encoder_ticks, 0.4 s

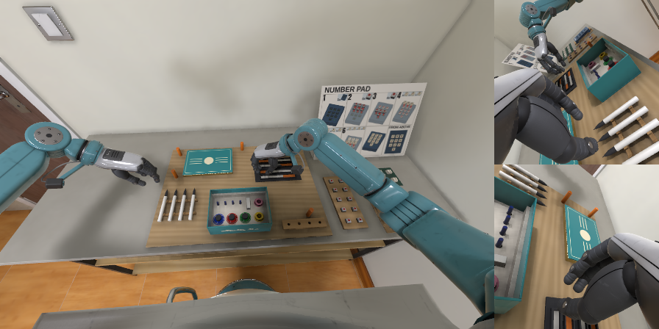R joints 44 28 -44 97 58 -70 -16, 490 -83 906, 0 2 -100, 49 87 2, 18, tips 15 30 125, 24 63 126, 6 63 125. L joints 38 58 -32 93 108 -77 -69, 436 275 953, 2 -20 -98, -7 98 -20, 17, tips 15 -25 125, 15 -70 125, 6 -43 74. Torso joints 342. Base. Camera 132 -5 1392, 62 -4 -78, -6 -100 0
2554,2363,1544,3157,2706,1252,1864,18,15,30,125,24,63,126,6,63,125,2483,2702,1681,3111,3277,1177,1258,17,15,-25,125,15,-70,125,6,-43,74,342,0,0,2048

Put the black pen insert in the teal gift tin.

2530,2365,1569,3182,2561,1251,2062,18,15,31,124,24,64,126,6,63,125,2484,2702,1681,3111,3276,1176,1257,17,15,-25,124,15,-69,125,6,-43,74,342,0,0,2048
